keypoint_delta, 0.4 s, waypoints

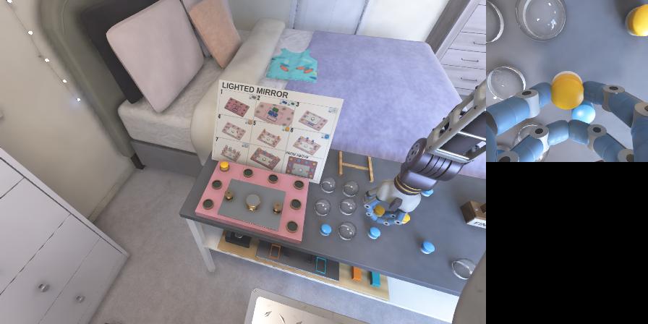R 405 607 308, 0 100 0, 81 0 -59, 22, tips 18 -19 146, 18 20 146, -18 6 141, -18 -4 141. Base. Camera 672, 0 76 64, 100 0 0

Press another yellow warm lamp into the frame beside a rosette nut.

R339472511509500490489500512t500527487i500462480m500479487r500521487 B500500500
